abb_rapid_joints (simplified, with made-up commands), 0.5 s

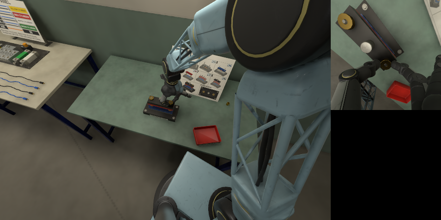R joints -54 26 -1 116 1 38 79, 408 456 145, 0 0 -100, 89 -46 0, 24, tips 0 -25 176, 30 121 160, 0 22 178, -30 121 161. Torso joints 486. Camera -3 239 822, 43 27 -86, 53 -85 0
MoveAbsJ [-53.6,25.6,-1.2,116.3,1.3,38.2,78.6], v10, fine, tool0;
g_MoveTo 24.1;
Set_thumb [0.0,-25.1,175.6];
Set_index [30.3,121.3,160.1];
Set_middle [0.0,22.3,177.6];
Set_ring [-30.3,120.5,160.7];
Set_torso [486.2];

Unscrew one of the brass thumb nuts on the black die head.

MoveAbsJ [-42.1,26.1,12.5,116.2,-8.1,38.6,31.5], v150, fine, tool0;
g_MoveTo 8.4;
Set_thumb [0.0,-14.0,171.4];
Set_index [30.3,105.8,170.8];
Set_middle [0.0,5.1,171.4];
Set_ring [-30.3,105.7,170.9];
